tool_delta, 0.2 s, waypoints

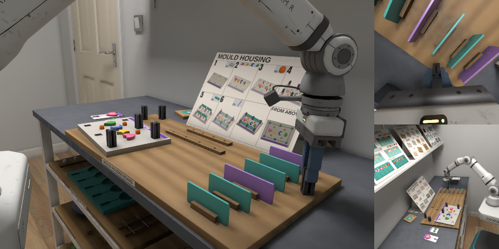R 244 242 498, 0 100 -1, 10 1 100, 19. Camera 305, 1 29 96, 100 -2 0

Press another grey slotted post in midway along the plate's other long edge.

R500499487500500500481
